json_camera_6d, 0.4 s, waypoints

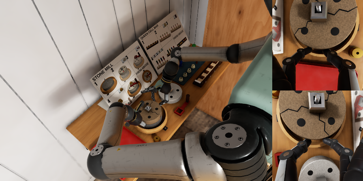R 125 64 1204, -26 78 57, -76 -53 37, 27, tips 0 -25 146, 23 103 129, 0 20 146, -23 103 129. L 16 166 1133, 27 27 92, 75 54 -38, 25, tips 0 22 145, 23 -103 129, 0 -21 147, -23 -103 129. Base. Camera 1038, -13 -66 -74
{"right": {"position": [0.125, 0.064, 1.204], "rotation": [-0.594, 0.339, -0.729, -0.761, -0.530, 0.374], "gripper": 0.027, "thumb": [0.000, -0.025, 0.146], "index": [0.023, 0.103, 0.129], "middle": [0.000, 0.020, 0.146], "ring": [-0.023, 0.103, 0.129]}, "left": {"position": [0.016, 0.166, 1.133], "rotation": [0.598, -0.799, 0.059, 0.754, 0.536, -0.379], "gripper": 0.025, "thumb": [0.000, 0.022, 0.145], "index": [0.023, -0.103, 0.129], "middle": [0.000, -0.021, 0.147], "ring": [-0.023, -0.103, 0.129]}, "base": [0.000, 0.000, 0.000]}

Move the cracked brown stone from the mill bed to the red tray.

{"right": {"position": [0.115, 0.064, 1.189], "rotation": [-0.599, 0.301, -0.742, -0.748, -0.541, 0.385], "gripper": 0.024, "thumb": [0.000, -0.021, 0.144], "index": [0.023, 0.103, 0.129], "middle": [0.000, 0.020, 0.147], "ring": [-0.023, 0.103, 0.129]}, "left": {"position": [0.025, 0.150, 1.130], "rotation": [0.585, -0.810, 0.024, 0.758, 0.537, -0.370], "gripper": 0.023, "thumb": [0.000, 0.022, 0.145], "index": [0.023, -0.103, 0.129], "middle": [0.000, -0.020, 0.146], "ring": [-0.023, -0.102, 0.129]}, "base": [0.000, -0.001, -0.001]}
